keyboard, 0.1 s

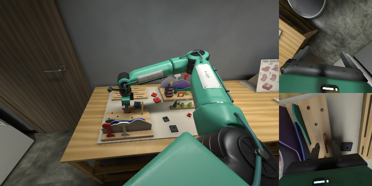R -81 471 425, -1 100 0, -9 0 100, 42. L -513 312 20, 0 100 0, -82 0 -57, 110. Base. Head -34 39. Camera 567, 0 63 78, 100 0 0

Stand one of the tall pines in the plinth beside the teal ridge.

R> a1 r19
